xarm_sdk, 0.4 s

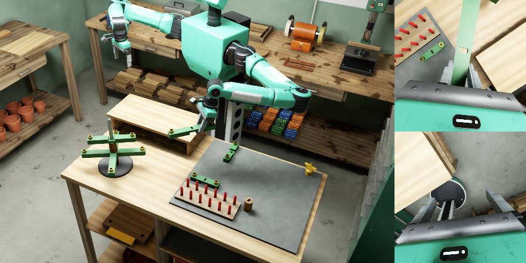R 462 -279 317, 0 0 -100, 0 -100 0, 110. L 495 369 251, 28 -13 -95, -40 -92 1, 29. Base. Camera 1456 1347 1319, -54 -56 -62, -73 68 2
right.set_servo_cartesian([461.8, -279.4, 316.6, 180.0, 0.1, 0.0])
right.set_gripper_position(850)
left.set_servo_cartesian([495.4, 369.2, 251.0, 179.6, -18.2, -23.5])
left.set_gripper_position(226)
base.move(0.0, 0.0, 0.0)

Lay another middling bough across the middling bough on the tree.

right.set_servo_cartesian([461.9, -279.7, 316.5, 180.0, 0.1, 0.0])
left.set_servo_cartesian([564.3, 298.9, 271.8, 179.5, -18.3, -6.5])
left.set_gripper_position(0)
base.move(0.1, -0.1, 0.0)
